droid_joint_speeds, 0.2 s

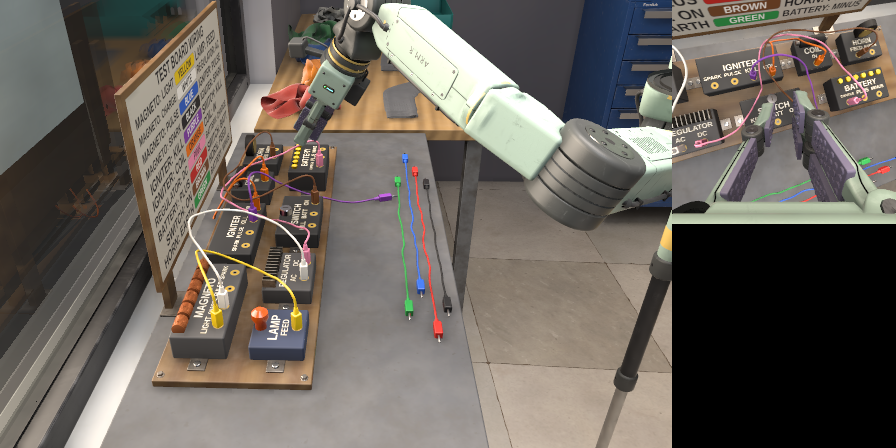R joints -53 102 68 103 85 79 -41, 793 -66 207, 45 -27 -85, -27 -95 16, 18. Torso joints 605. Base. Camera 697 854 594, 5 -85 -52, -100 -4 -2

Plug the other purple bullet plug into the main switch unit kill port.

[0.36, 0.35, -0.04, -0.35, -0.55, 0.56, -0.44, 0.85, 0.000, 0.000, 0.000, 0.00]
